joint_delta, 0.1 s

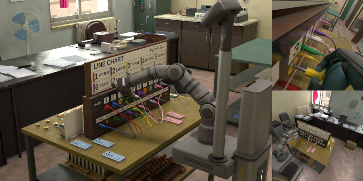R joints -1 44 19 72 120 -73 -36, 619 -3 157, 41 -6 -91, -13 -99 0, 3, tips 13 27 91, 16 46 92, 5 38 53. Torso joints 553. Base. Camera -711 1570 942, 59 -74 -32, -78 -62 -1

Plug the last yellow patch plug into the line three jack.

R499509500484499497493497t505528478i507472473m500500501 B500500500
